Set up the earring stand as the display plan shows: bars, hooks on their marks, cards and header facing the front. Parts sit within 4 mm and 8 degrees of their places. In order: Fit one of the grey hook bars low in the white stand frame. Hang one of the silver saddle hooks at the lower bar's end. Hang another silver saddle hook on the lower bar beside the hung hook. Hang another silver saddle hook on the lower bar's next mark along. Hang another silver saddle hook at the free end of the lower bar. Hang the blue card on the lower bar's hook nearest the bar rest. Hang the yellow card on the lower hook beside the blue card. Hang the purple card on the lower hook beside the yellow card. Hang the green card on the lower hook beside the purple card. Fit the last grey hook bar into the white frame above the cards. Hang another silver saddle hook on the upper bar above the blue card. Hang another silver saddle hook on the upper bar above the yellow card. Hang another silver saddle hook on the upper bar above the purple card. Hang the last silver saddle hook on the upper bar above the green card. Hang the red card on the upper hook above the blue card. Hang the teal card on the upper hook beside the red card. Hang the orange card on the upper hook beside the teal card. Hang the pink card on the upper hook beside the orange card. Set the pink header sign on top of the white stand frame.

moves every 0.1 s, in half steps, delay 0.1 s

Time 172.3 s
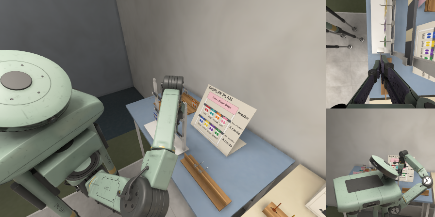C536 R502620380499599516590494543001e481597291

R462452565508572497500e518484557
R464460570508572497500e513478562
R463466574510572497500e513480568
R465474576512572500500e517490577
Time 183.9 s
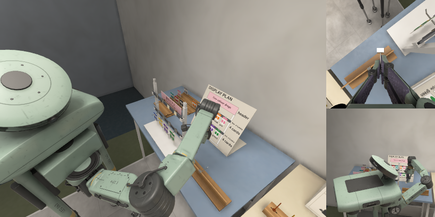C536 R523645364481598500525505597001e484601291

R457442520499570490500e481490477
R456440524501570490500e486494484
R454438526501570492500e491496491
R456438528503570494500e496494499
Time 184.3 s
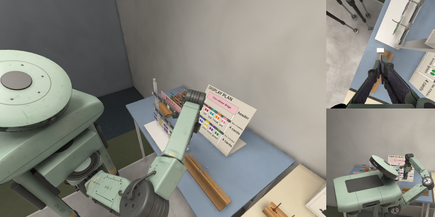C536 R514632369491599508568501573001e481599287

R457438532503572494500e493484505
R457436536505572493500e492480511
R458438539507570493500e496480518
R462444541509568495500e505488523
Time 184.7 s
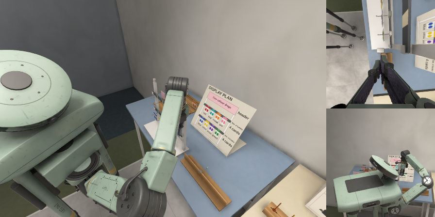C536 R505619376501599513595494531001e479596289

R463448545510570497500e508486529
R465454550510572497500e511486536
R466462554511570495500e512488542
R470472556513568496500e514488546
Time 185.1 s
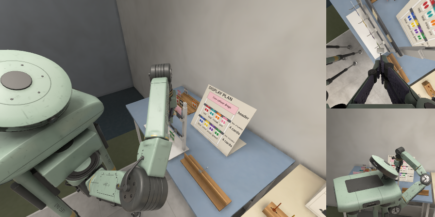C536 R498609386512598517598491482001e481593296

R473478563515570496500e509482550
R477486565516570498500e512486556
R476492569516570498500e517492565
R478498568516568498500e511490564
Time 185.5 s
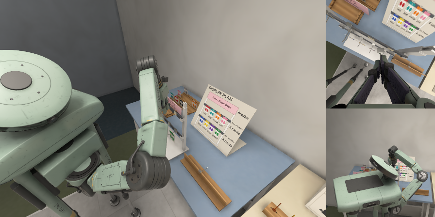C536 R492606399523596519577494437001e484590308

R481504564515562496500e507490562
R487510551512548498500e507496549
R495514534508528499500e508504529
R502520516506514499500e514514514
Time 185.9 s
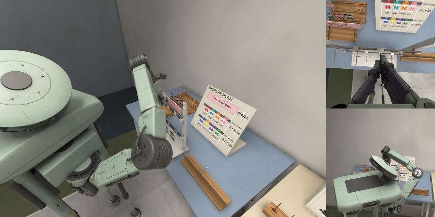C536 R489607409530594517553499415001e485588318

R505522507e517522508
R504516503e514516504
hold
hold
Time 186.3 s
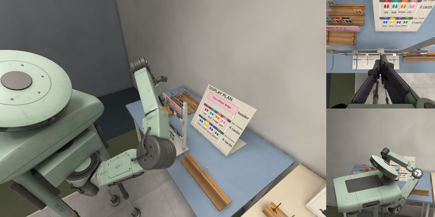C536 R490611411531593518549500413001e488592320

hold
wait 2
R500504500504500503500
R500506500507500505500
R502510500
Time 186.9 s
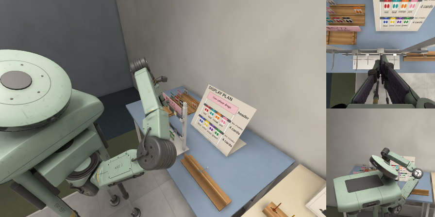C536 R490611411530593519549502413001e488592319

R502508500
R502508502
R502506502
R502508500
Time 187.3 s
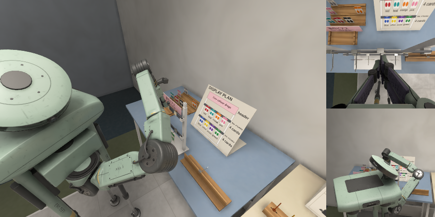C536 R491613411529593521549504413001e489594318

R502508500
R500510500
R498510500
R498512500
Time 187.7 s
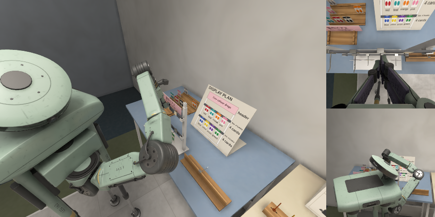C536 R491615411529593521549504413001e490595318

R500512500
R500510498
R500510498
hold
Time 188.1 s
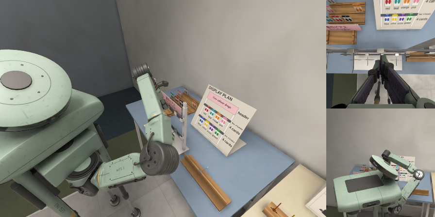C536 R490617411529593521549504413001e490596317

R498504500
R498500500
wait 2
R498500500500500500510
R498500500500500500508
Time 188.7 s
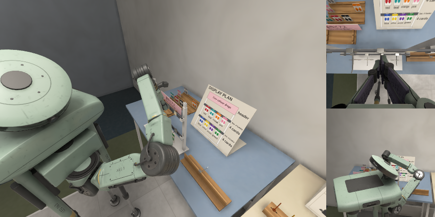C536 R490618411529593521549504413001e490596317

hold
hold
R498492498
R495480495
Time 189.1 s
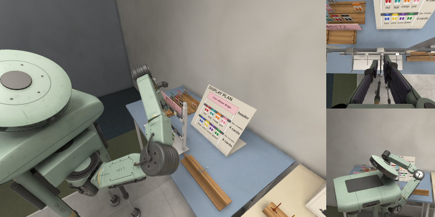C536 R490618411529593521549504413014e490596317

R489464492
R485450490
R486450484500498500500e488484502
R491464479498492500500
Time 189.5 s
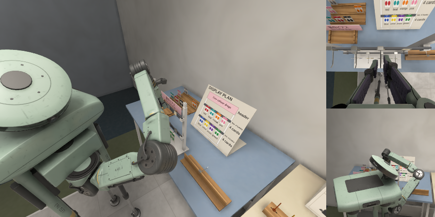C536 R488611409529593521549504413014e488593317

R503488464494478499500
R518512442490460499500
R533534424488444498500
R542546417486436498500e514566417
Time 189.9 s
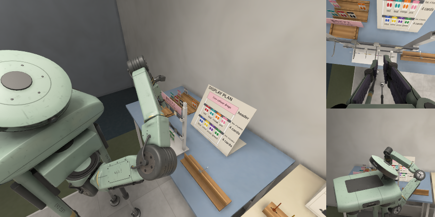C536 R488608402527594522562501422014e489596312

R542552419486430498500e493548408
R541554427486428498500e484540413
R541554435486426496500e478530424
R542550447486426496500e482524445
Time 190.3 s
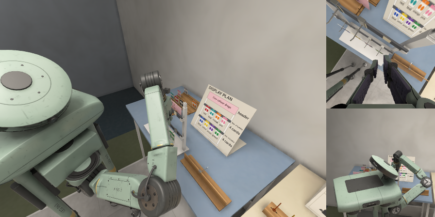C536 R498619384516596524594493465014e488609291

R538546457486426498500e486518460
R539542467488428500500e491514475
R540538471490428501500e496508487
R542536474492428503500e499502496
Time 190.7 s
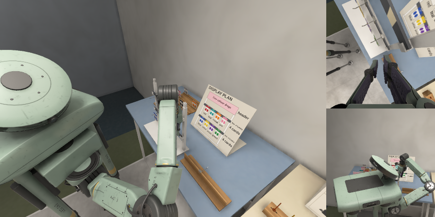C536 R506628376505598521598491517014e486612285

R542534476491430507500e499494504
R544532476491432509500e506498513
R546530474492434511500e511500520
R549528471494434513500e513496524
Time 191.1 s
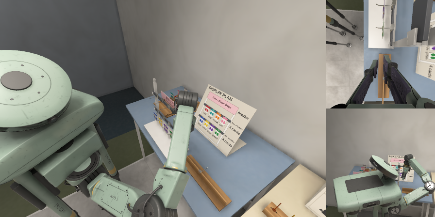C536 R515635370491599514579498562014e487612287

R549524471496434514500e512488530
R547518470496434514500e511484534
R547512470498432514500e514482542
R547506470500430514500e508474544
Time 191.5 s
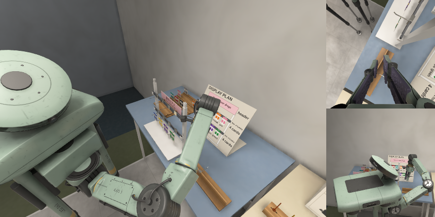C536 R524640365477597505547506588014e489611292

R547502470502430512500e499454548
R544496472504428513500e490436555
R540500475507432511500e488442553
R538510477507432509500e493462548
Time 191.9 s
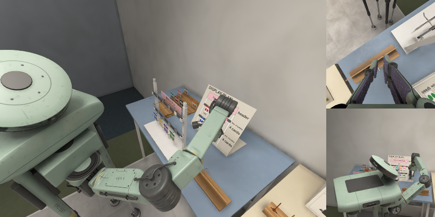C536 R534640358467594492493506600014e489600304

R533532478507440507500e506494529
R525558483505452505500
R518582488504466503500
R511594493502480500500
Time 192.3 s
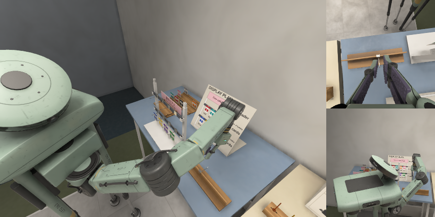C536 R540647355466593484459501591014e491601308

R504586499500492500500
R500562500
R500536500
R500514500
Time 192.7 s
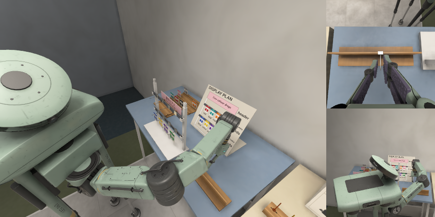C536 R541663354467593481451500587014e494608305

hold
hold
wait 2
R500508500500498500500
R500516500
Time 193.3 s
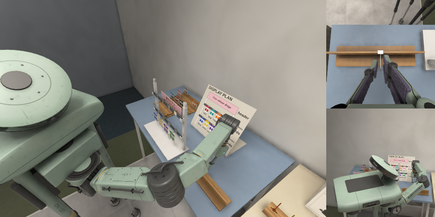C536 R541665354467593481451500587014e494609305

R500530500
R500536500
R500534500e501508496
R500524500
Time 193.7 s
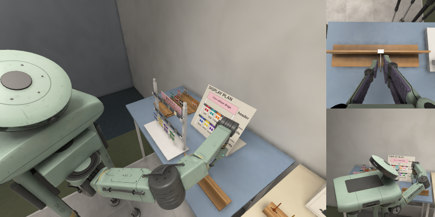C536 R541671354467593481450500587014e495612304

R500512502
hold
R500500500
R500498500500498500486
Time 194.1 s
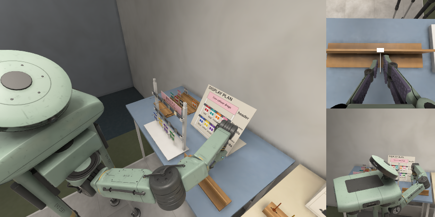C536 R541674354467593481450500587014e495612304

hold
R500500500
hold
hold
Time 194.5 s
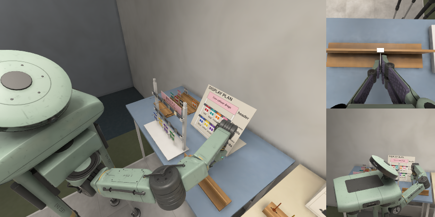C536 R541674354468593481449500586002e495612304

hold
hold
hold
R500488500
R500474500
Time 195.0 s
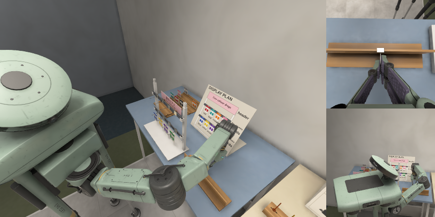C536 R541674354468593481449500586001e495612304

R500460500
R498454500500502500500
R493460503501508496500
R489470509501518492500
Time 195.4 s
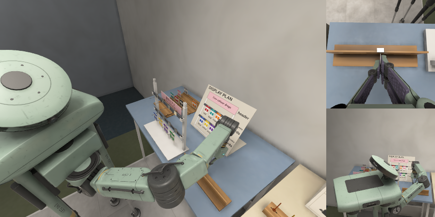C536 R541665354468593481450500587001e493608304

R477474517500534486500
R466470524501548482500e475478462
R458468528503558480500e475490450
R458468528505562480500e477498448
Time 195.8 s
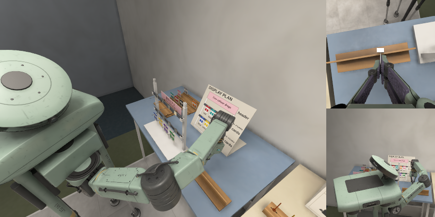C536 R536660358475596489474504597001e489604297

R459466531504566482500e478502454
R459464531504568486500e481504461
R460460529504570488500e482504467
R462456527505570491500e486504472
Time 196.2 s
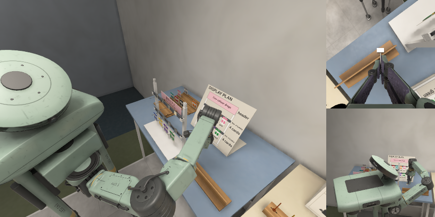C536 R527652364485599501522502598001e484604289

R462452525505570493500e489504478
R462448525505572495500e488498482
R458442524505574497500e490494488
R454438522504572499500e491492493
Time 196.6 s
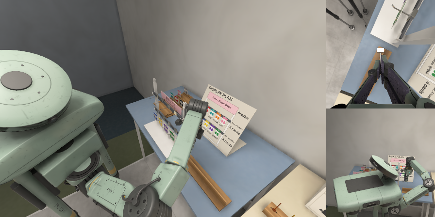C536 R519642369494599510566496575001e482603285

R451432521506572499500e489486494
R447430521506572499500e488484498
R444428522507574497500e491482505
R448432523508572499500e491478509
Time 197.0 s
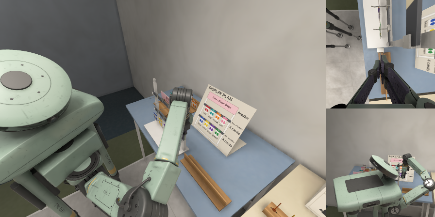C536 R510629373501599515592493538001e480601284

R454434528510574499500e494474515
R460442529510572499500e497476522
R467448534512572498500e500474528
R476456539512570498500e503476533
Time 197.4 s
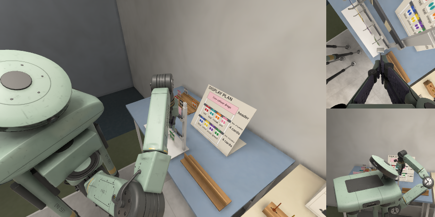C536 R499615379513597518598491480001e478595289

R486464542514572500500e509480540
R494470544516572500500e518490547
R500478546516570498500e519492549
R504486545514564498500e519496549
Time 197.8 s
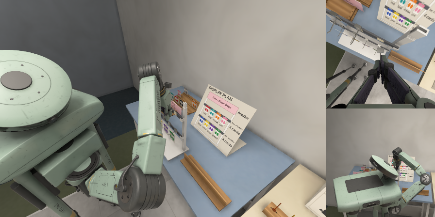C536 R496607388523595519576495435001e481592298

R507500539512552498500e511494538
R508512527510536497500e503494519
R508522515
R507526507502506500500
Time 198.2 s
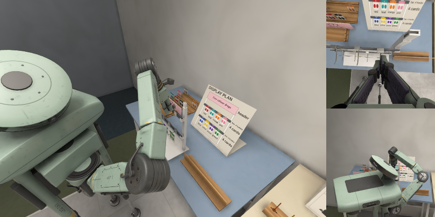C536 R498607395530594518552499414001e483590303

R506518503
R502508500500500500500
hold
R500500500
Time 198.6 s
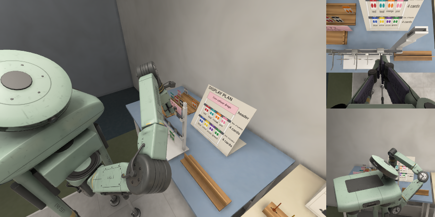C536 R499611395531593518549500413001e483591303

hold
hold
hold
hold
R502502500504500503500
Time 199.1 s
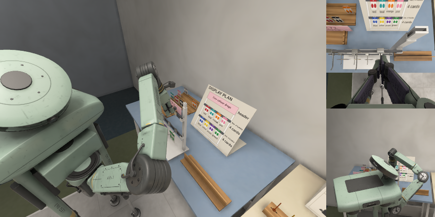C536 R499611396531593518549500413001e483591303

R504506501508500503500
R504510501
R502510500
R502508500
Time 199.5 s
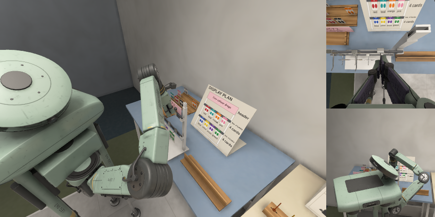C536 R499613396530593521549504413001e484594301

R504506501
R504506501
R502508502
R500510502
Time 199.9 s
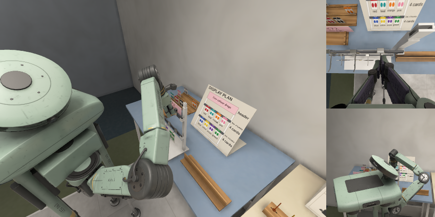C536 R500614396530593521549504413001e484594301

R500512500
R500512498
R500512500
R500512500
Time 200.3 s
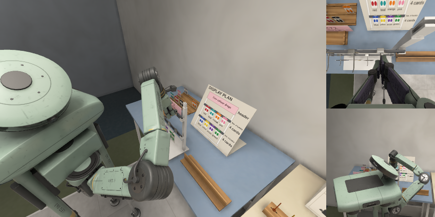C536 R500616396530593521549504413001e485595300

R498510500500500502500
R498506498
hold
hold
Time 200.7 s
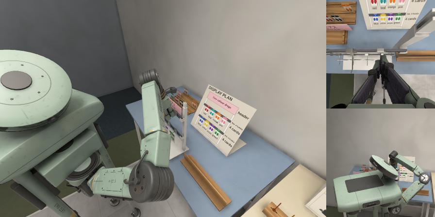C536 R499618396529593521549504413001e485596300

hold
hold
R498500500
hold
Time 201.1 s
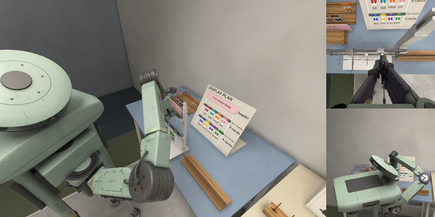C536 R499618396529593521549504413001e485596300

hold
R498500500500500500510
R498500500500500500508
R500500500
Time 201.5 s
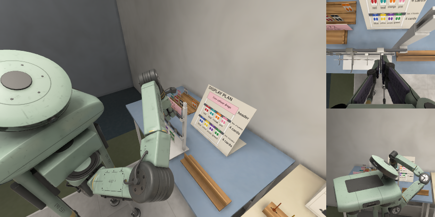C536 R499618396529593521549504413012e485596300

hold
hold
R496492497
R493478495
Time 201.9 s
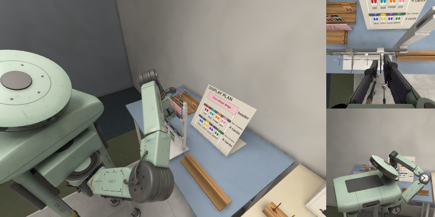C536 R499617395529593521549504413014e485595300

R489460490
R483448490e489484505
R481446489504498503500e492488503
R481450491507498507500e496494501
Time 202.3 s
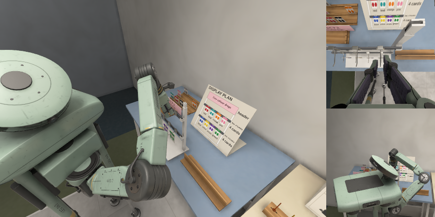C536 R496609394529593521549504413014e483593300

R480456495514496516500
R476460501519492525540
R475460503524490530540
R473460504526488532540
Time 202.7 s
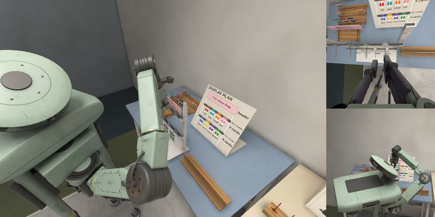C536 R491599393513593535552523418021e484595299

R473458504526488534538
R473456504525488536500
R471454506525490536500
R471452506525490536500e523534511
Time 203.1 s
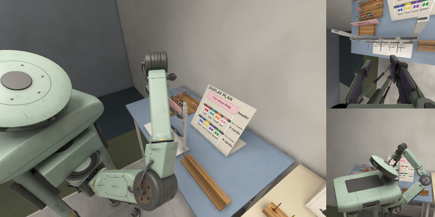C536 R486591394490587549550547427051e487600299

R469450506525488536500
R471452506524488534500
R471452506525488536500
R473454506525490536500
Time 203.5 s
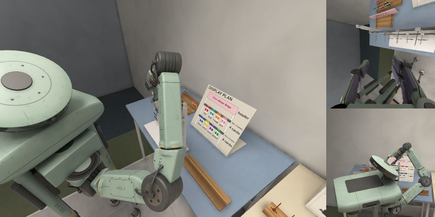C536 R479580395464569562539572443059e492608301

R473454504525488536500
R473454504525488536500
R473454504524488534500
R473454504522490531500
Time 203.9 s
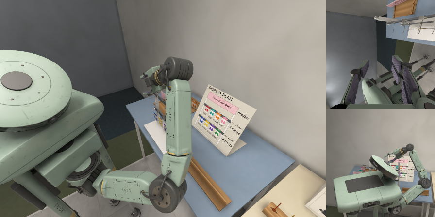C536 R474570396444546569523588459059e496616304

R475460505515492522500
R482468501510496514500e508510515
R488478500505498507500
hold
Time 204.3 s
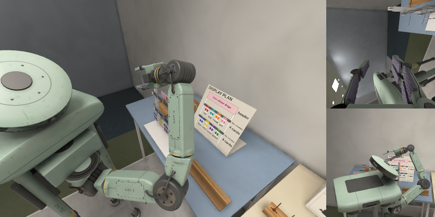C536 R470563396437534570513593467059e498619306

hold
hold
R498500500
R493492495502498500500
R480478483506494501500
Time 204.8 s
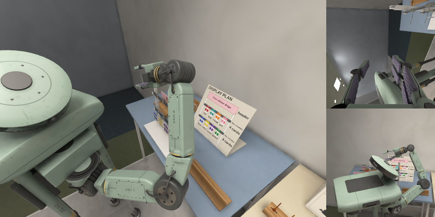C536 R469563396436533570513594467059e498619306

R465458465512490500500
R447440444516486500500
R430426421520480501500e499488506
R414414397526474502500e501494508
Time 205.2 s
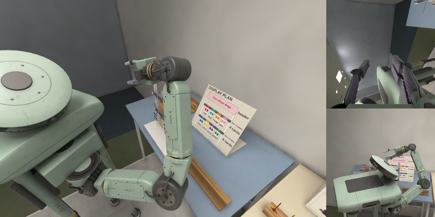C536 R459551385430526566515597479059e497617306

R403412373528468500500e499490508
R395416346531462498500e495486503
R390426319533458499500e497488504
R390440291535454497500e497490504
